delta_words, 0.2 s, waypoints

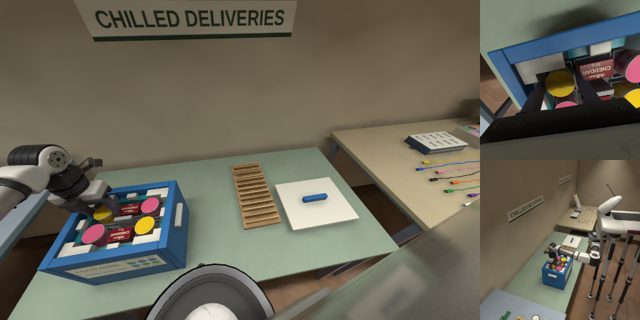R -424 461 246, 0 100 0, 99 0 17, 59. Base. Camera 659, 0 70 72, 100 0 0

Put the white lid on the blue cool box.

R right 0 tipaway 0 open 7 B500500500
